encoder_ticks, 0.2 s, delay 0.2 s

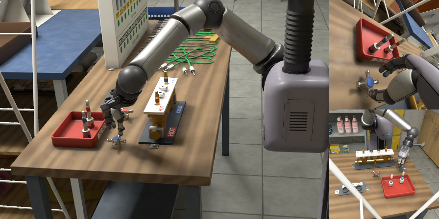R joints 135 -2 46 87 -72 -74 114, 530 16 863, 0 0 -100, 70 -72 0, 37, tips 12 14 104, 20 64 105, 5 64 105, -8 34 56. Torso joints 594. Base. Camera 168 1147 1495, 17 -88 -44, -99 -16 -6
3590,2031,2567,3032,1234,1206,3347,37,12,14,104,20,64,105,5,64,105,-8,34,56,594,0,0,2048

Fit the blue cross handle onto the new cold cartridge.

3589,2032,2566,3032,1233,1208,3348,46,12,0,105,16,80,106,4,44,87,-8,34,56,594,0,0,2048
